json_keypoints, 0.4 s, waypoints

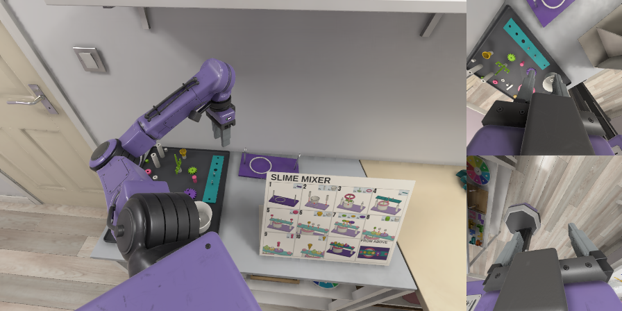R 347 -377 325, 0 0 -100, 0 -100 0, 94. L 329 518 285, 1 -1 -100, 4 -100 1, 38. Base. Head 58 46. Camera 92 68 732, 37 59 -72, 85 -53 0
{"right": {"points": [347.2, -376.7, 444.8, 347.2, -319.6, 324.8, 347.3, -433.6, 324.7]}, "left": {"points": [327.2, 519.7, 404.8, 329.6, 489.2, 285.2, 327.5, 547.1, 284.4]}, "base": [0.0, 0.0, 0.000], "head": [1.013, 0.808]}

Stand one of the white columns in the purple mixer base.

{"right": {"points": [347.6, -376.8, 444.6, 347.6, -319.9, 324.6, 347.6, -433.9, 324.6]}, "left": {"points": [252.2, 666.7, 356.2, 253.8, 637.1, 236.4, 251.0, 695.0, 236.0]}, "head": [1.011, 0.808]}
